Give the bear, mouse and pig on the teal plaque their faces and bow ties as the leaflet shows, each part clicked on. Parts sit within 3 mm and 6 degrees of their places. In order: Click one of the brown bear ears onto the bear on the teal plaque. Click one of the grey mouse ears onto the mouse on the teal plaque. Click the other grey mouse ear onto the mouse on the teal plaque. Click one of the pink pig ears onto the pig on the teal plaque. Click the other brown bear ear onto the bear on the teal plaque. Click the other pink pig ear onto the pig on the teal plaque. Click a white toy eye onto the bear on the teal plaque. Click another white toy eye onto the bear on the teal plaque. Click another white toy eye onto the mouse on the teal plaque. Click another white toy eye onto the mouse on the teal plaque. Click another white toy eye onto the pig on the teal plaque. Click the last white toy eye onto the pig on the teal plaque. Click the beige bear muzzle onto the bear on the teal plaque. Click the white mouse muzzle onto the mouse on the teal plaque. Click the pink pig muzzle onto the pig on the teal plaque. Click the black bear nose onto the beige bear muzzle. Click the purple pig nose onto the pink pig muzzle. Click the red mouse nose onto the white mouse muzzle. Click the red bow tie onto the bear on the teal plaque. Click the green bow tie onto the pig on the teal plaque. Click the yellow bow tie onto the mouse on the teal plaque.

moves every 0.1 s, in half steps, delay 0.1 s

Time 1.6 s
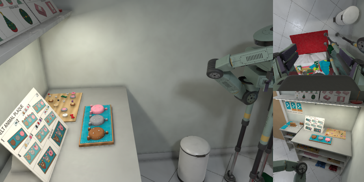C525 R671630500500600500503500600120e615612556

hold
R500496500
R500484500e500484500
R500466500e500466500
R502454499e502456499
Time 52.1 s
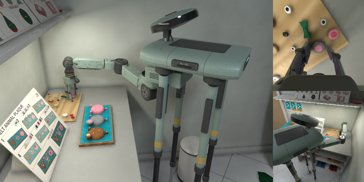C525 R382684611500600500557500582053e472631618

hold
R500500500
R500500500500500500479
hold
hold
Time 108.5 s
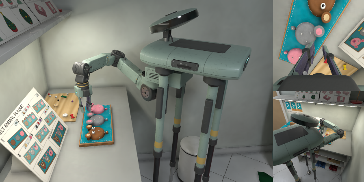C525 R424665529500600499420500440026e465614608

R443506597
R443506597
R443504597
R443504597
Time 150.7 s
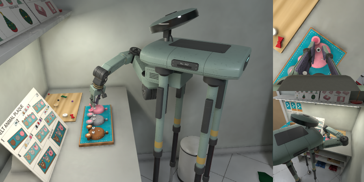C525 R432675565475593527573500568022e495613625

R498476501500500500520
R484462503498500496500
R463458507495500494500
R432468511492498493500
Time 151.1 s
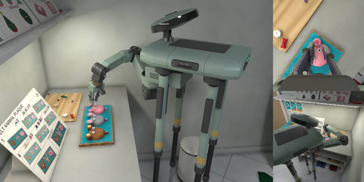C525 R428668566477594525573500568033e495611624

R406484517491498491500
R392496520488498490500
R390502521488498490500e436526478
R392504520488498490500e430528472
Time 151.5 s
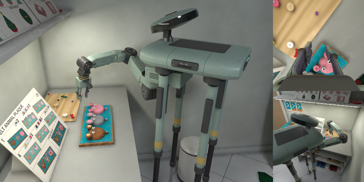C525 R409666570483597518572500569042e486613622

R392508520491498491500
R390510521491500491500
R392512520489500492500
R393518519489498492500
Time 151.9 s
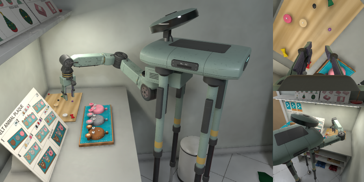C525 R385667574492599509572499570042e470618614

R395526518489498492500
R414534516493498495500
R436538511496498496500
R462534508496500497500
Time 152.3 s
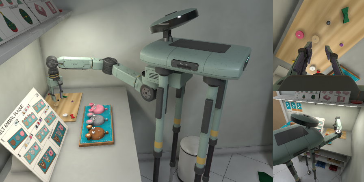C525 R364674578500600501570500571042e452626597

R483528502
R495516503
R500504500
hold
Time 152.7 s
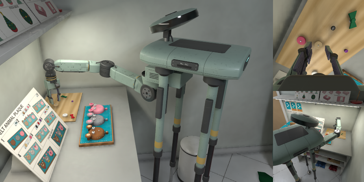C525 R362677579500600500571500571042e450628596

hold
R498510501
R498520501
R500528500
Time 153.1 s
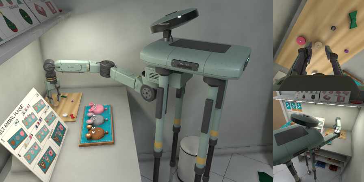C525 R362680578500600500571500571042e450629596

R500528500
R500520500
R500512500
R500506500
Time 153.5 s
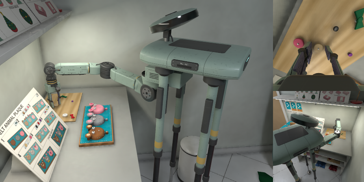C525 R362684578500600501571500571042e450631597

hold
R500500500498500501479
hold
hold
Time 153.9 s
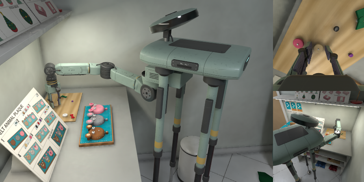C525 R362684579499600500571501571039e450631597

hold
hold
hold
hold
